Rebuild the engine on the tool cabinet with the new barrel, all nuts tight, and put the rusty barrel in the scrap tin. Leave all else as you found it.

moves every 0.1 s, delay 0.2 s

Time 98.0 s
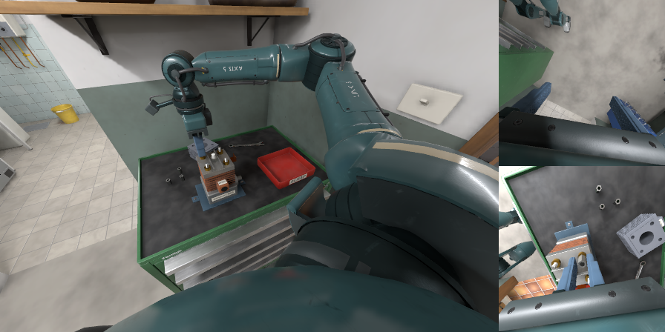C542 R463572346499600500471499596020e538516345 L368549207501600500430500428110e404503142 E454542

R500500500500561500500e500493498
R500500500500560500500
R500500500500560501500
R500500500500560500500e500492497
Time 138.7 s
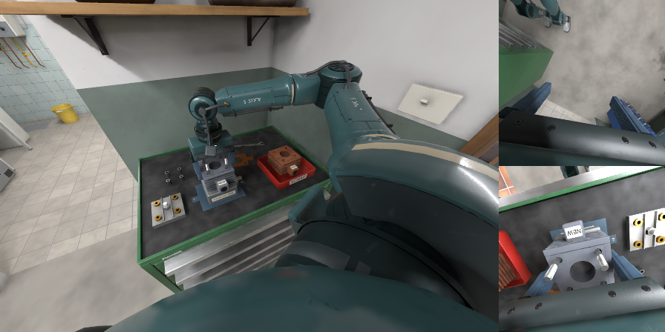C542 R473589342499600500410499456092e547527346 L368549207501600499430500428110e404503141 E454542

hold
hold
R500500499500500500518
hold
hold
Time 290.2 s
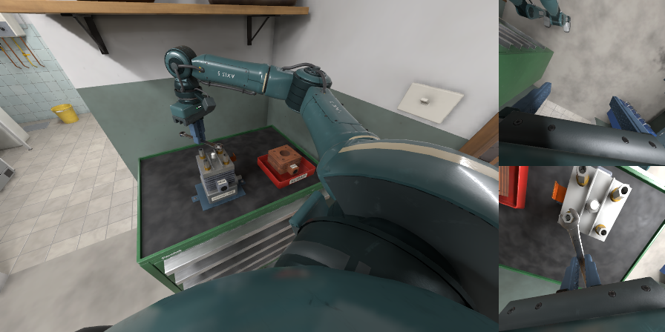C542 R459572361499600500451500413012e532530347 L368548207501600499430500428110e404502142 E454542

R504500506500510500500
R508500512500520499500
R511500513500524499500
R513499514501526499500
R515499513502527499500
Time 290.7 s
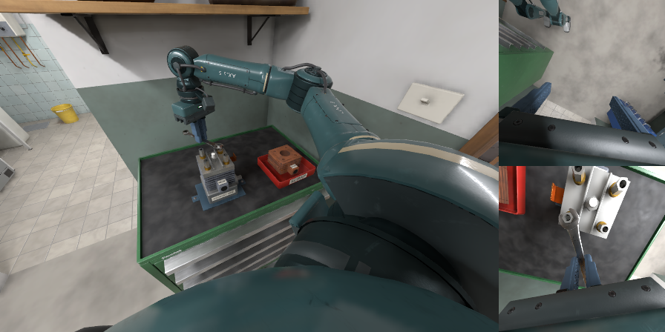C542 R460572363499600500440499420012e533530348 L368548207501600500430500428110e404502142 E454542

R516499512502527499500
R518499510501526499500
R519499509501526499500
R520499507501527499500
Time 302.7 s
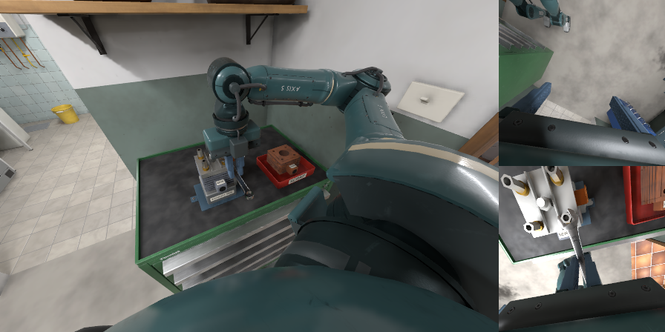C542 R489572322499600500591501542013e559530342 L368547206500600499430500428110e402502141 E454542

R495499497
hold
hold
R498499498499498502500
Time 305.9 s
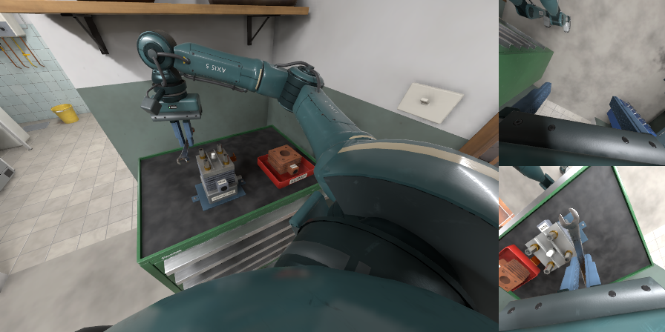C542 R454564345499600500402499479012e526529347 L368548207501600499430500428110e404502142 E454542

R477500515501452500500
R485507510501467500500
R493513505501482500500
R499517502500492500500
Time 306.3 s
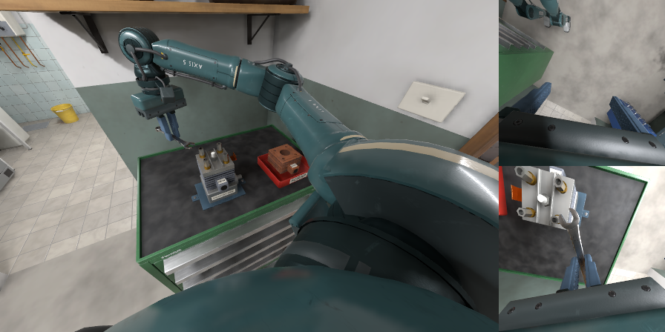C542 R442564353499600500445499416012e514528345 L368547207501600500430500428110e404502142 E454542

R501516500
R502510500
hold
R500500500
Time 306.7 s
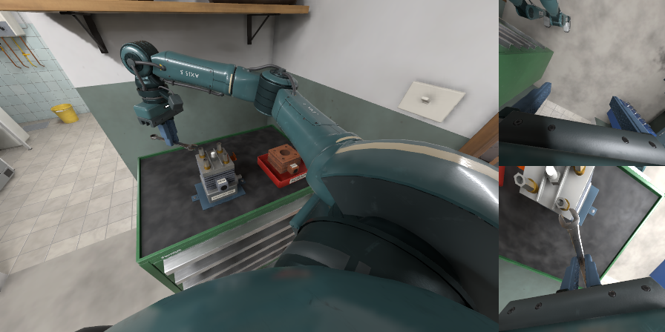C542 R440570354499600500460500408012e513531345 L368547207501600499430500428110e404502142 E454542

hold
hold
R503500500500501500500
R506501499
R508501499500501500500
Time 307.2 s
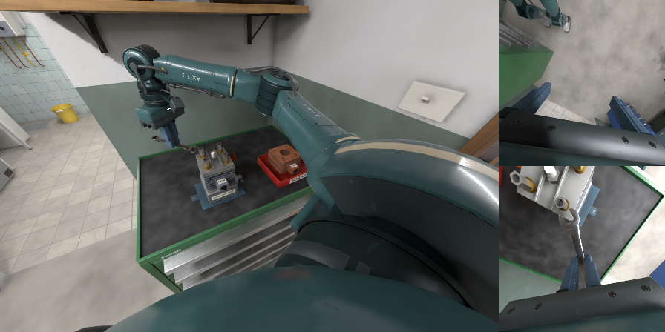C542 R441571354499600500460500408012e514531345 L368547207501600500430500428110e404502142 E454542

R508500499
R509500499
R508500499
hold
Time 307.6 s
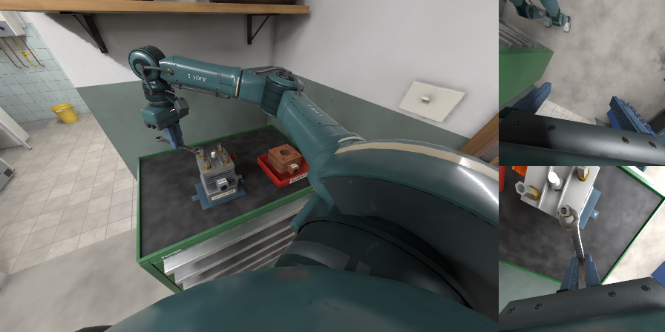C542 R444571354499600500459500409012e517532346 L368547207501600500430500428110e404502142 E454542

R502500500
hold
hold
R502499505501509500500
R505499511501517500500
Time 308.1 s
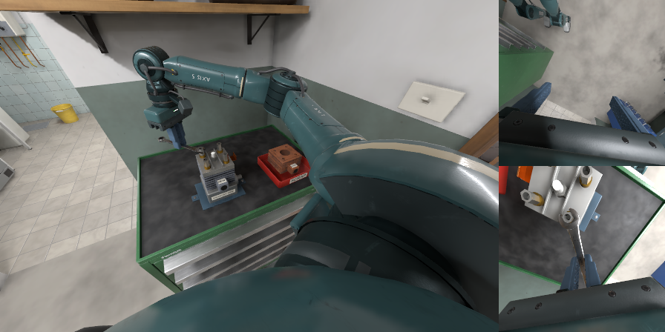C542 R446571353499600500459500409012e519532346 L368547207501600500430500428110e404502142 E454542

R508500513500521500500
R509499513501522500500
R511499513501522499500
R512499512502522499500
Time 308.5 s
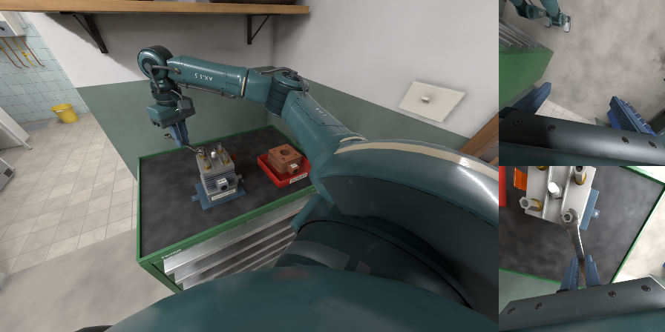C542 R447572357499600500442499418012e520532346 L368547207501600500430500428110e404502142 E454542

R513499511502521499500
R513499510501519499500
R514499509501519499500
R514499508501518499500
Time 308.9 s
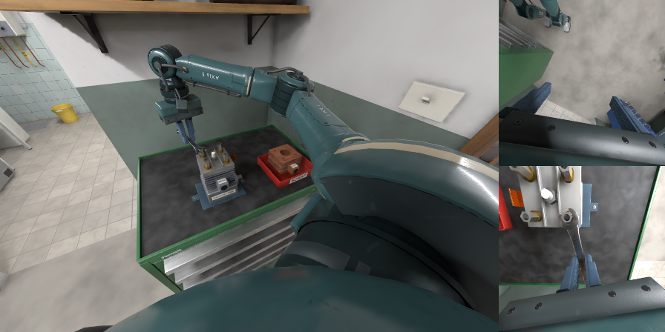C542 R451572361499600501421500439012e524532347 L368547207501600500430500428110e404502142 E454542

R515499507501518499500
R516499506501518498500
R517499505501519498500
R517499505500518498500
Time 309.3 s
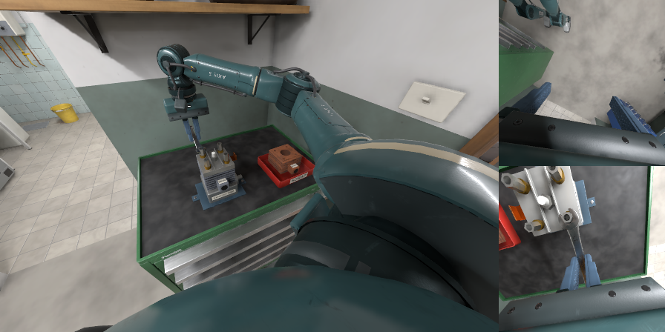C542 R455572363499600501408500460012e528532347 L368547207501600500430500428110e405502142 E454542

R513499503500512498500
hold
hold
R502499500500498499500
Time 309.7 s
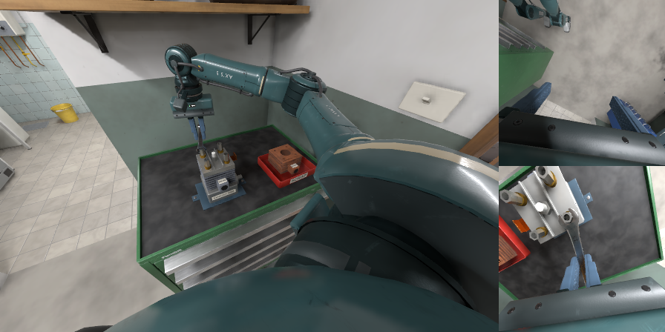C542 R459571365499600501402500479012e531533348 L368547207501600500430500428110e405502142 E454542

R497499500500495500500
R494499504500495500500
R494499508500497500500
R496500506
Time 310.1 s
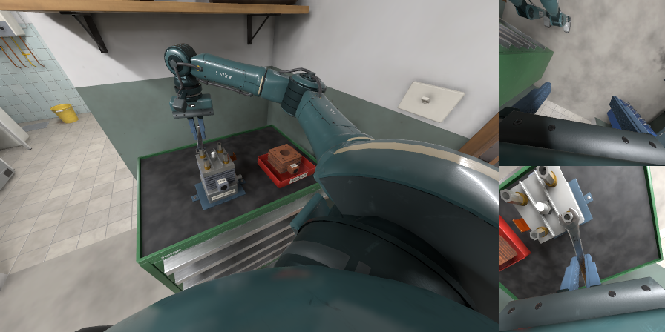C542 R458571365499600501403499477012e530533348 L368547207501600500430500428110e404502142 E454542

hold
hold
hold
R497490504
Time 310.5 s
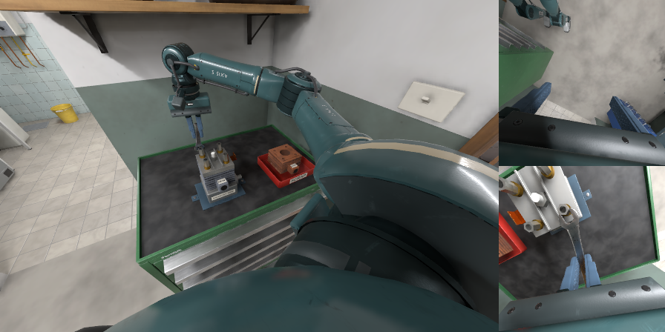C542 R456571367499600501403499474012e527532347 L368547207501600499430500428110e404502142 E454542

R495480507
R494480505500497500500
R493487500500493500500
R488494490500480500500
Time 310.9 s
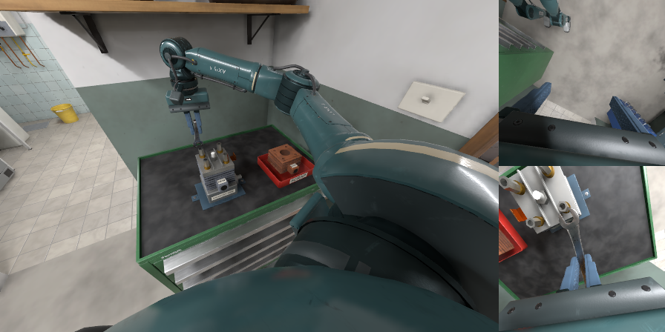C542 R455567368499600501403499474012e525531347 L368547207501600499430500428110e404502142 E454542

R482498479500466500500
R477500471500455500500e484497497
R475500468500451500500e482496496
R477500470500454500500
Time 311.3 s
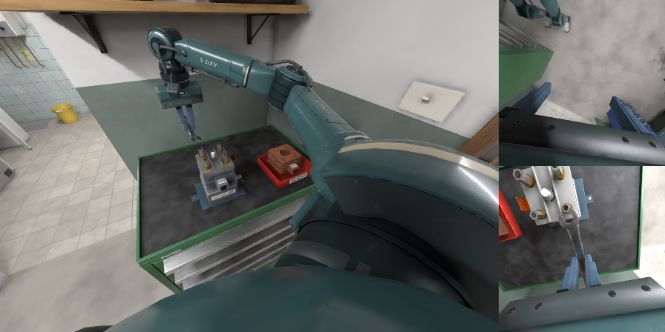C542 R450564364499600501415500447012e520529346 L368547207501600499430500428110e404502142 E454542

R481502475500461500500
R489507484500475500500
R496513492499488500500
R500516498499496500500
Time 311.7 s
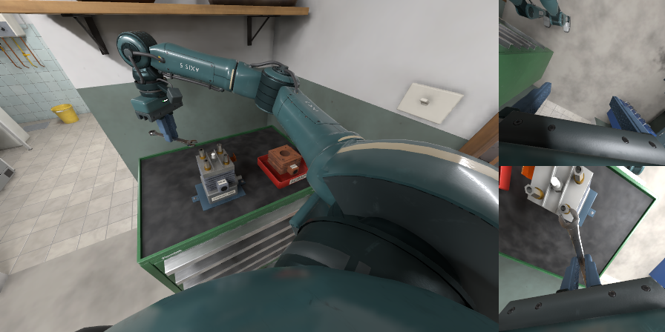C542 R440565351499600501470500404012e512530344 L368548207501600499430500428110e404502142 E454542

R502516500500499500500
R502510500
hold
hold
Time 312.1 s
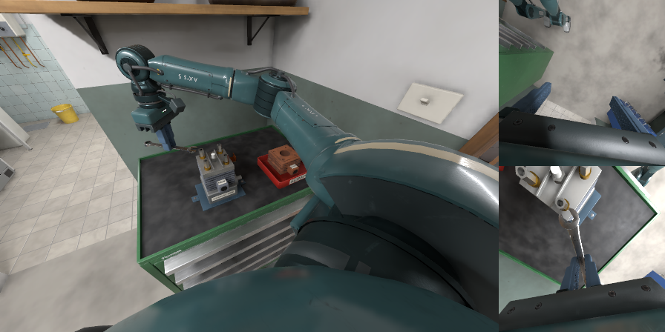C542 R440571350499600500477500403012e513532345 L368548207501600499430500428110e404502142 E454542

hold
R503500501
R506500501
R508500500500499500500
R508500500
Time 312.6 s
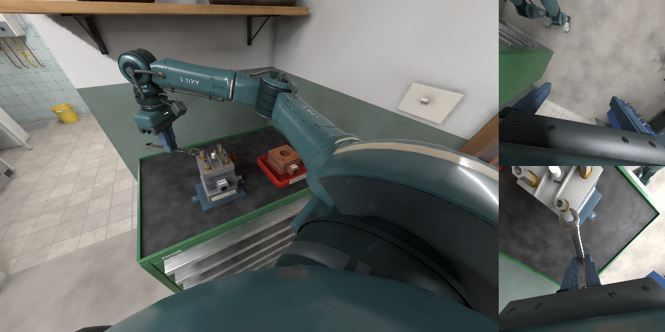C542 R440572350499600500476500403012e514533345 L368548207501600500430500428110e404502142 E454542

R509501501
R508500502
R505500501
hold
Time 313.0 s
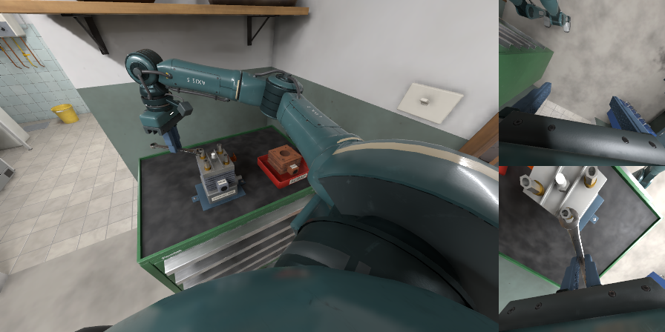C542 R444572350499600500477500403012e517533346 L368548207501600500430500428110e404502142 E454542

R501500501
hold
R501500502500501499500
R503500507500509499500
R505499513501517500500
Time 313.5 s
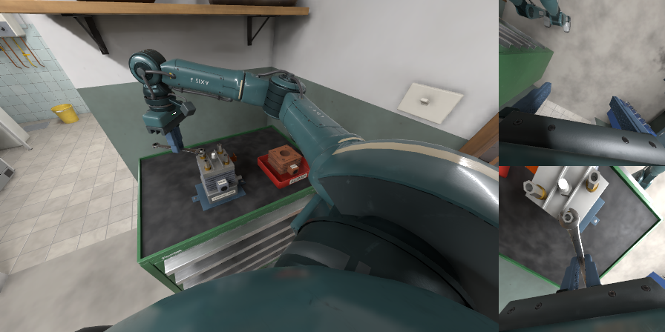C542 R445572350499600500477500403012e519533346 L368548207501600500430500428110e404502142 E454542

R507499516501521500500
R510499519501525499500
R512500519502526499500
R514500519502527499500
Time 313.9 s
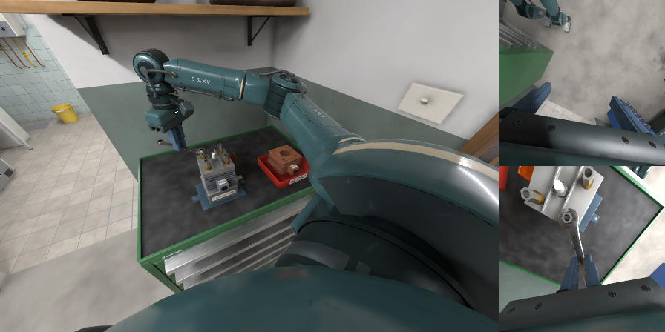C541 R446573353499600500460500408012e519533347 L368548207501600500430500428110e404502142 E454542

R516500518502527498500
R518500517502527498500
R519500516502526498500
R521500515501527498500
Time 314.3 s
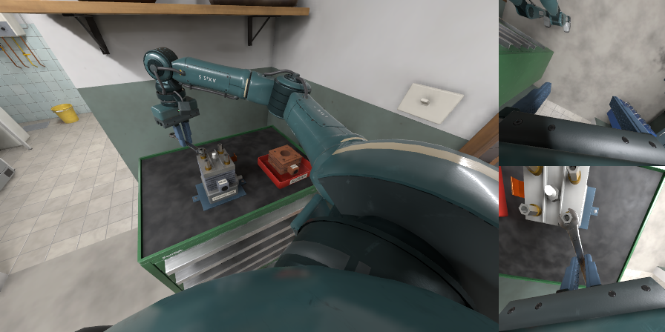C541 R449573359499600500432499426012e522533347 L368549207501600500430500428110e404502142 E454542

R523500513501527497500
R525500512501527497500
R526500510501527497500
R527500507501526496500
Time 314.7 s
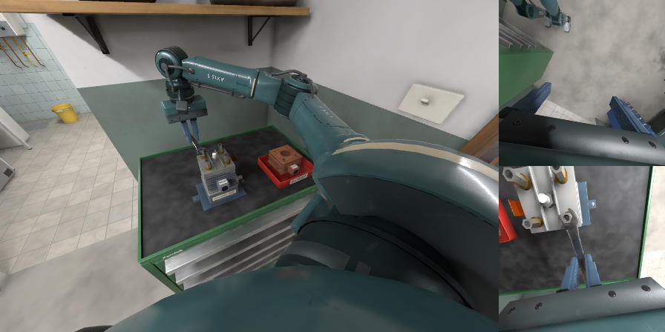C541 R454572362499600500412499452013e527534348 L368549207501600500430501428110e405502142 E454542

R526500505500524496500
R526500503500522496500
R526500501500521496500
R526500500500520495500
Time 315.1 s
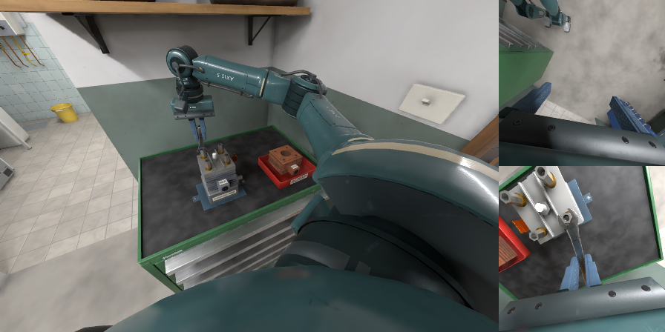C542 R460572364499600501402499482013e532534348 L368549207501600499430501428110e405502141 E454542

R526500498499520495500
R526500497499520495500
R526500495498520495500
R526500493498519495500e514498499
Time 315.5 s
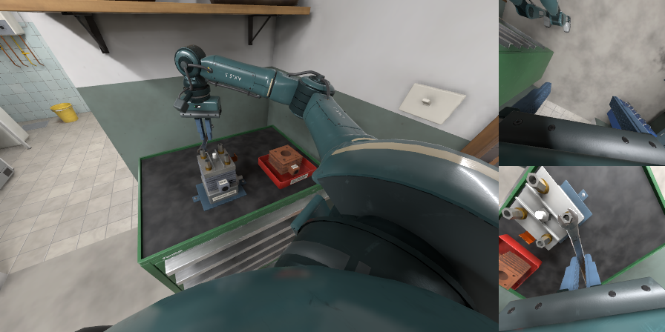C542 R465572365499600501400499507013e537534347 L368549207501600499430501428110e405502141 E454542

R522500494498513495500e510496499
R518500494
hold
hold
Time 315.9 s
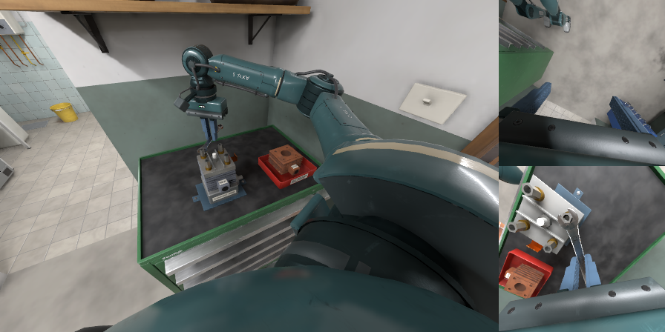C542 R469572364499600501404499527013e541533347 L368548207501600499430500428110e405502141 E454542

R517500494498506495500
R519500493498508495500
R519500492497509495500
R520500492497510495500
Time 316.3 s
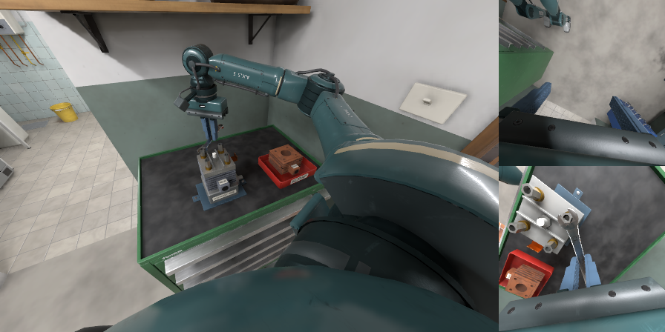C542 R469572364499600501404499528013e542533347 L368548207501600499430500428110e405502141 E454542

R504497498500500501500
hold
R505497498500500499500
hold
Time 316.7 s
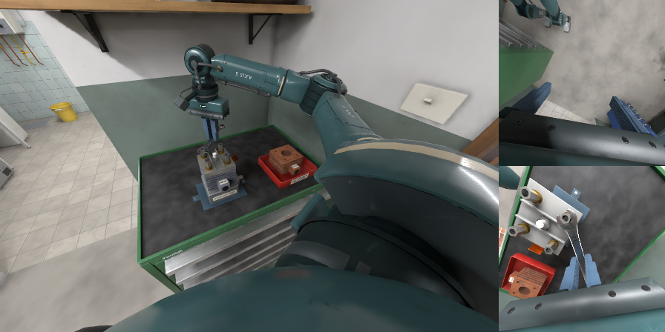C542 R469572364498600501405497530013e543533347 L368548207501600499430500428110e405502141 E454542

R506498497
R505498498
R502499499499498498500
R499499500498495497500
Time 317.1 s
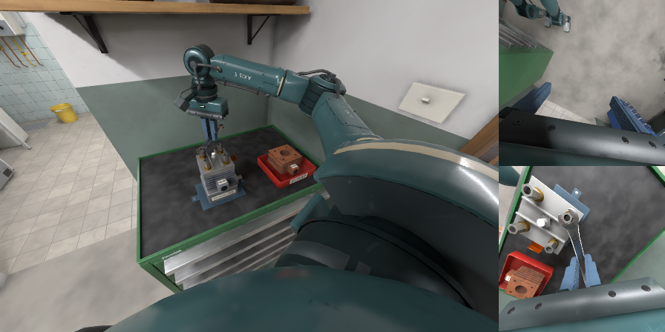C542 R468572364497600502404496529012e541533347 L368548207501600499430500428110e404502141 E454542

R498500504499495498500
R499500508499497499500
R500500507
hold
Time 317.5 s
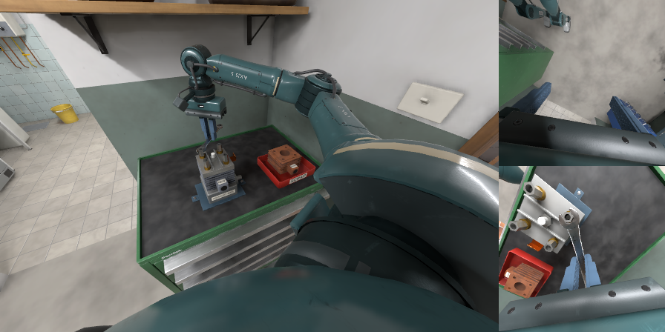C542 R467572365499600501403499525012e539533348 L368548207501600500430500428110e404502142 E454542

hold
hold
hold
R500489505
R500479511500501500500
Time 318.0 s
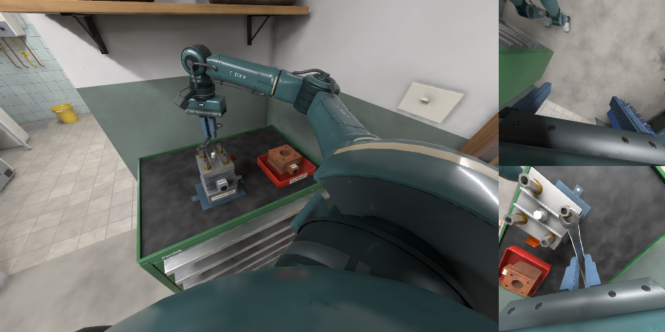C542 R467572367499600500403499524012e538533348 L368548207501600500430500428110e404502142 E454542

R502478512500509500500
R504485512501519500500
R507498513501531500500
R510509515500542500500
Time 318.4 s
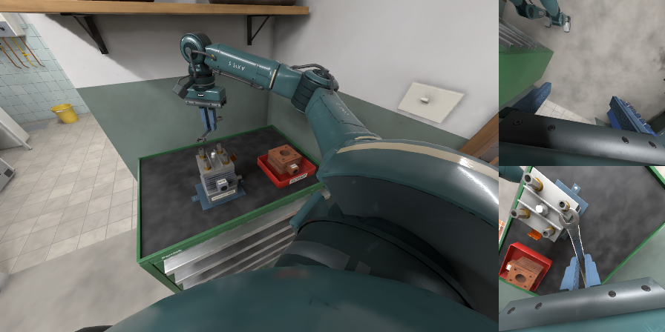C542 R468565371500600500406500533012e536530348 L368548207501600500430500428110e404502142 E454542

R512517517500550500500
R512519519500554500500
R513519519500555500500
R513519518501555500500
